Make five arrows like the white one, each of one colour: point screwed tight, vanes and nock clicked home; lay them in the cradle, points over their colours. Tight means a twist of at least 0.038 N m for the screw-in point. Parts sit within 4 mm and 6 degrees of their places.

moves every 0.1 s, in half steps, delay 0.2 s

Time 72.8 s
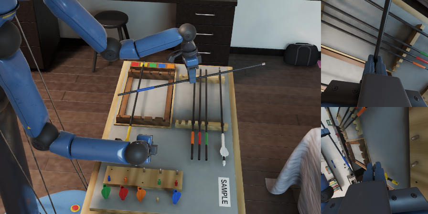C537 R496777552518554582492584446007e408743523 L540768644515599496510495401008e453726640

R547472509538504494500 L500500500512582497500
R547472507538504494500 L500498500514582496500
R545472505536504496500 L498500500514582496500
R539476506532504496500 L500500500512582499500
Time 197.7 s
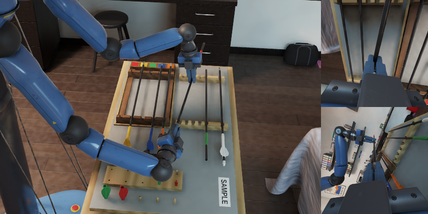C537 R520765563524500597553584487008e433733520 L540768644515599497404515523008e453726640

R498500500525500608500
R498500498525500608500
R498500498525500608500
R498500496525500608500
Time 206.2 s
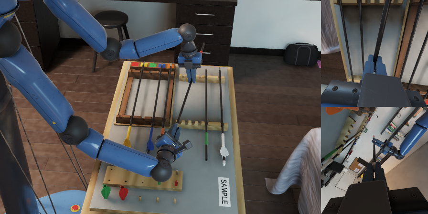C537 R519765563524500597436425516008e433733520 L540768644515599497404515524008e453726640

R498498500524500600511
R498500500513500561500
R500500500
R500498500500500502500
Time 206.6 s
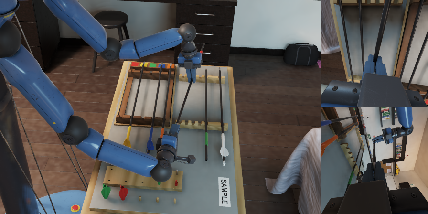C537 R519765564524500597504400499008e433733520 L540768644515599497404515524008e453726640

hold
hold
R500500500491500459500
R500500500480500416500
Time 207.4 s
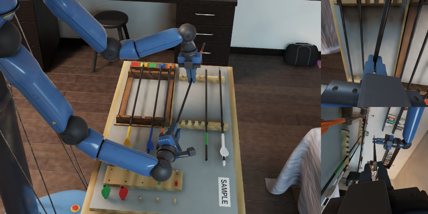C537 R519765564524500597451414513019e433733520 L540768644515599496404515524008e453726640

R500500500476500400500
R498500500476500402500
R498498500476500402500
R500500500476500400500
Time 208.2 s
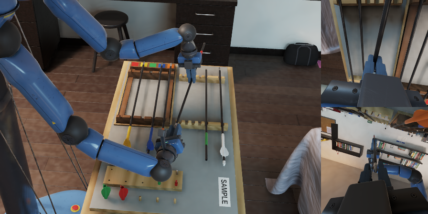C537 R519765564524500597412542522019e433733520 L540768644515599496404515524008e453726640

R498498500476498400500
R498498500476500402500
R498500500478500402500
R500500500478500400500
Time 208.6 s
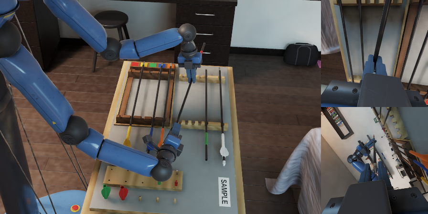C537 R519765564524500597474597506019e433733520 L540768644515599496404515524008e453726640

R500500500476500400500
R500500500476500402500
R500498500476500402500
R500498500476500400500
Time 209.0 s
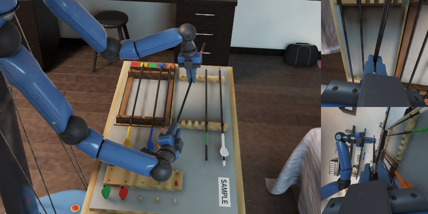C537 R519765564524500597548587488019e433733520 L540768644515599496404515524008e453726640

R498500500476500400500
R500500500476500400500
R500500500476500402500
R500498500476500402500
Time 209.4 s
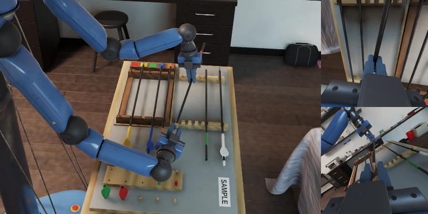C537 R519765564524500597593527477019e433733520 L540768644515599496404515524008e453726640

R500498500476500400500
R500500500476500402481
R498500500478500402500
R498500500479500408500
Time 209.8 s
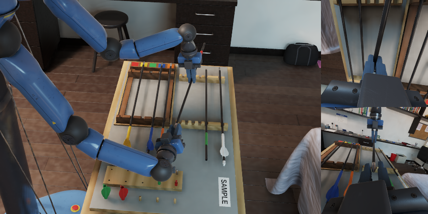C537 R519765564524500597585452479019e433733520 L540768644515599496404515524008e453726640

R500498500485500443500
R500500500497500488500
R500500500511500541500
R500500500520500584500
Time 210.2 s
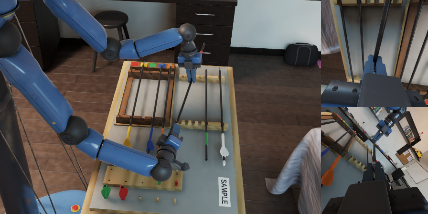C537 R519765564524500597549414488008e433733520 L540768644515599496404515524008e453726640

R500498500524500604500
R498498500524500606500
R498500500524500606500
R500500500524500606500
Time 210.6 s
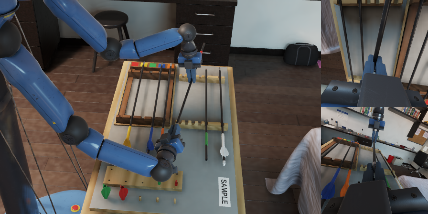C537 R519765564524500597585452479008e433733520 L540768644515599496404515524008e453726640

R500498500524500606500
R500498500524500606500
R500500500524500606500
R500500500525500608500
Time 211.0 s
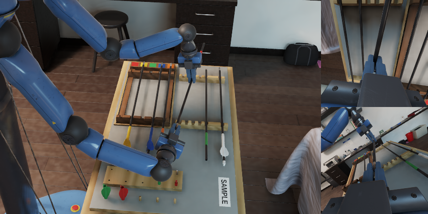C537 R519765564524500597588542478008e433733520 L540768644515599496404515524008e453726640

R500498500525500608500
R500498500524500606500
R500500500524500606500
R500500500524500606500
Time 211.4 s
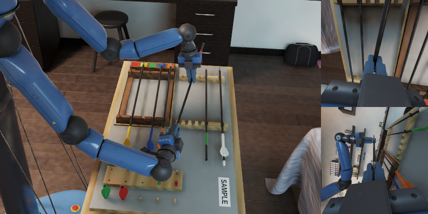C537 R519765564524500597528596493008e433733520 L540768644515599497404515523008e453726640

R500500500524502606500
R498500500524502606500 L500500500498504500500
R498500500526500606500
R500498498524500606500
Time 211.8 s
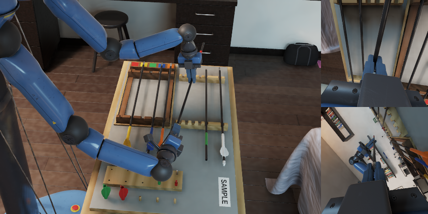C537 R519765564524500597450586512008e433733520 L540768644515599497404515524008e453726640

R500498498524500606500
R500500500524500606500
R500500500525500608500
R500500498525500608500
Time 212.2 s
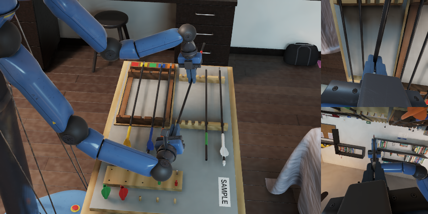C537 R519765564524500597405520523008e433733520 L540768644515599497404515524008e453726640

R498500498524502606500
R498500498524502606500
R500500500524500606500
R500498500524500606500
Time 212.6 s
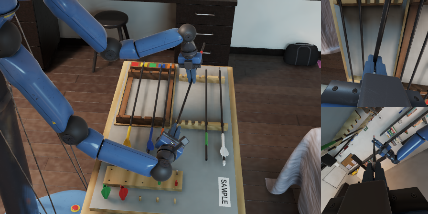C537 R519765564524500597416449521008e433733520 L540768644515599497404515524008e453726640

R500498500524500606500
R500500500524500600511
R500500498515500561500
R500500498504500520500
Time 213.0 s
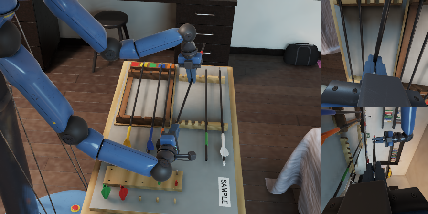C537 R519765564524500597480402505008e433733520 L540768644515599496404515525008e453726640

hold
R498498500 L498498500500500500500
hold
hold
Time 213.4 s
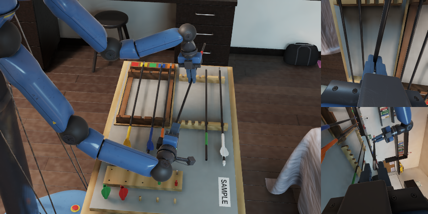C537 R520765564524500597508400498019e433733520 L540768644515599496404515525008e453726640

hold
R500500500491500455500 L500500500500498500500
R500500500479500410500
R500498500476500396500
R500500500476500396500
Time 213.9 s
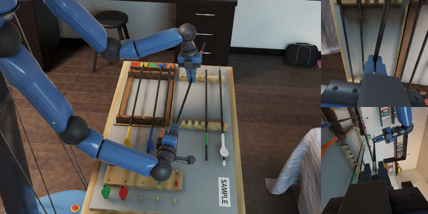C537 R519765564524500597494400501019e433733520 L540768644515599496404515524008e453726640

R500500500476500394500
R498498500476500394500
R498498500476500394500
R500500500476500394500
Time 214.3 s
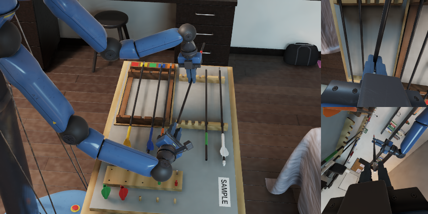C537 R520765564524500597432429517019e433733520 L540768644515599496404515524008e453726640

R500500500476500394500
R500500500476500396500
R498500500476500396500
R500498500476500394500
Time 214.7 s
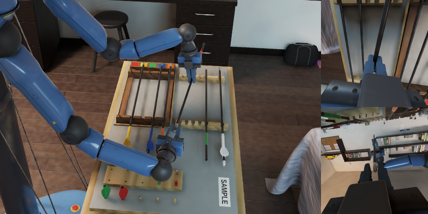C537 R519765564524500597404515524019e433733520 L540768644515599496404515524008e453726640

R500498500476500394500
R500498500476500394500
R498500500476500394500
R498500500476500394500
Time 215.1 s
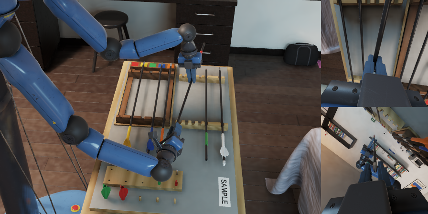C537 R520765564524500597445583514019e433733520 L540768644515599496404515524008e453726640

R500500500476500394500
R500500500474500394500
R500500500474500394500
R498500500476500396500
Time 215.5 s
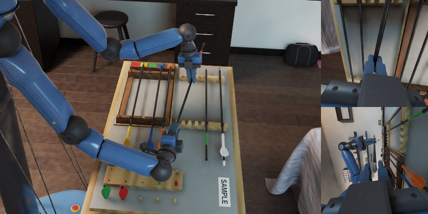C537 R519765564524500597523597495019e433733520 L540768644515599496404515524008e453726640

R500498500476500396500
R500498500476500394500
R500498500476500394500
R500500500476500394500
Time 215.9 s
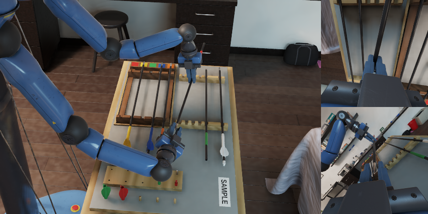C537 R519765564524500597585549479019e433733520 L540768644515599496404515524008e453726640

R500500500476500394500
R498498500476500394481
R498500500476500394500
R500500500476500402500
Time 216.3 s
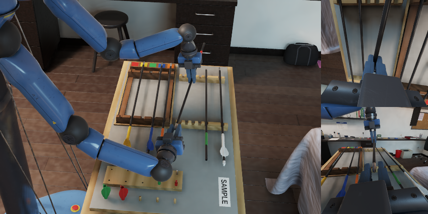C537 R520765564524500597592468477019e433733520 L540768644515599496404515524008e453726640

R500498500485500439500
R500500500496500486500
R500500500511500541500
R500498500520500584500
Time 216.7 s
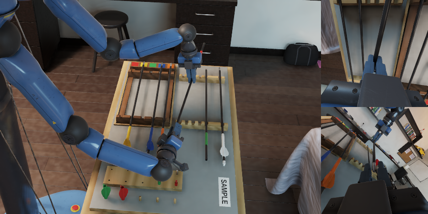C537 R519765564524500597553416487019e433733520 L540768644515599496404515524008e453726640

R498500500524500604500
R498500500524500606500
R500498500524500606500
R500498500524500606500
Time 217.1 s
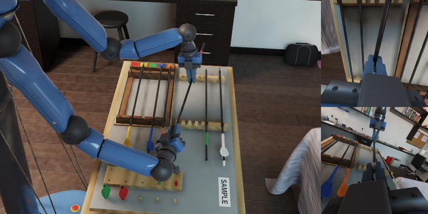C537 R519765564524500597587455479009e433733520 L540768644515599496404515524008e453726640

R500500500524500604500
R500500500524500604500
R500498498524500606500
R498498500524500606500
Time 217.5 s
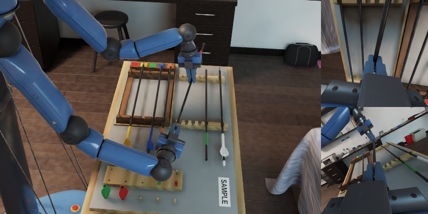C537 R519765564524500597591536478008e433733520 L540768644515599496404515524008e453726640

R498500500524500606500 L500498500
R500500500524500606500
R500498500524500606500
R500500500524500606500
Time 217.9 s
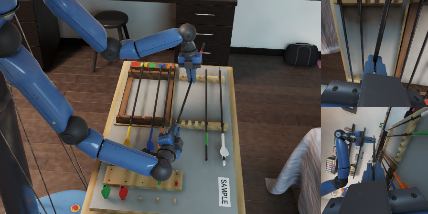C537 R519765564524500597545589489008e433733520 L540768644515599496404515524008e453726640

R498500500524500606500
R498498500524500606500
R498500500524500606500
R500500500524500604500
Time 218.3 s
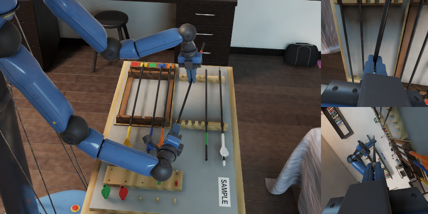C537 R520765564524500597457590510008e433733520 L540768644515599496404515524008e453726640

R500498500524500604500
R500498500524500606500
R500500500524500606500
R498500500524500606500
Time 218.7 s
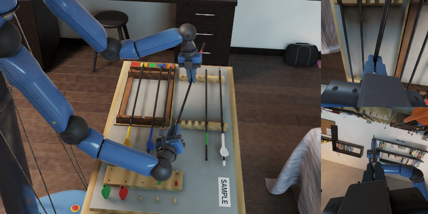C537 R519765564524500597407529523008e433733520 L540768644515599496404515524008e453726640

R498500500524502606500
R500500500524502606500
R500498500524500606500
R500498500524500606500
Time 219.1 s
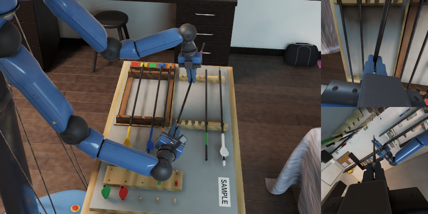C537 R519765564524500597417448521008e433733520 L540768644514599497404515524008e453726640

R500500500524500606500
R500500500524500598511
R500498500515500561500
R498500500505500522500
